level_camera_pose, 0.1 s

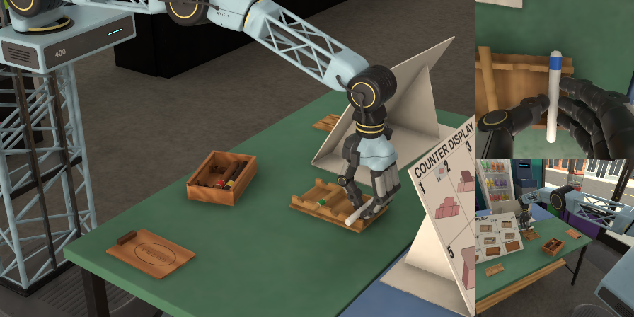R 258 856 1403, 0 100 -1, 78 -1 -62, 10, tips 0 -19 176, 30 14 178, 0 14 178, -30 14 178. Base. Camera 893, -2 46 89, 100 4 0
R565714601500600499578499438010t500500500i500500500m500500500r500500500 B500500500

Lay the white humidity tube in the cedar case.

R565712601500600499578499438000t500517493i500491497m500490496r500493497
